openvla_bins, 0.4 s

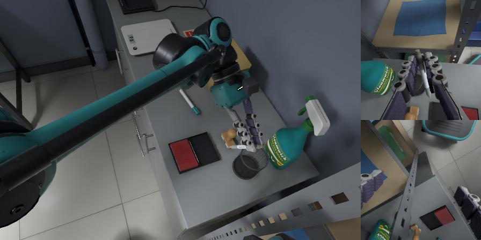R 79 271 399, -7 52 85, -91 -39 16, 116. L 173 50 530, 42 88 23, -80 48 -36, 14. Camera 697, 7 -52 -85

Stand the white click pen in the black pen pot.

128 128 128 128 128 128 255 155 120 127 106 127 74 21
